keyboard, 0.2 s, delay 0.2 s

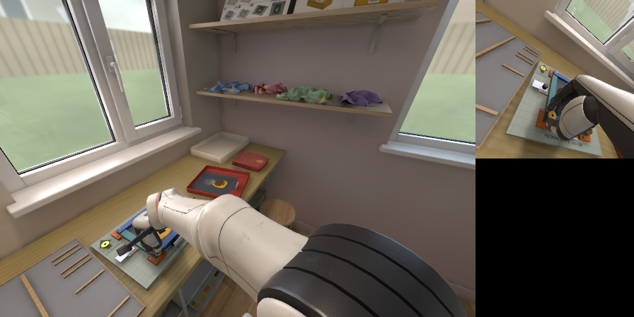R -291 583 406, 0 100 0, -76 0 65, 16, tips 21 47 176, 34 85 178, 8 86 178, -14 61 79, -31 60 72. Base. Camera 1452, 0 49 87, 100 0 0

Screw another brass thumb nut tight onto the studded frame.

> e7 x15 thumb 0 1 -1 index 0 -1 0
